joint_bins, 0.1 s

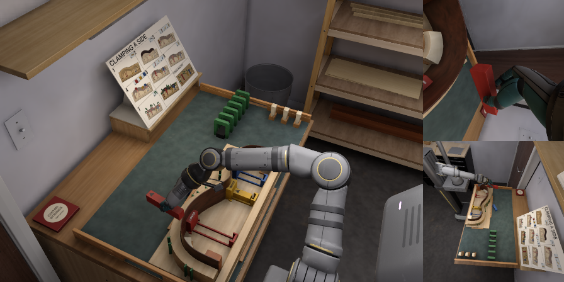R joints 89 54 80 107 -11 38 -114, 514 -99 176, 59 -7 -81, 12 99 0, 9, tips 13 24 104, 12 55 105, 6 37 53. Torso joints 591. Base. Camera 90 465 1105, 31 -65 -69, -90 -44 1

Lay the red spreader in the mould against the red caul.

147 130 135 136 127 138 122 0 128 128 128 128 128 128 128 128 128 128 128 128 128
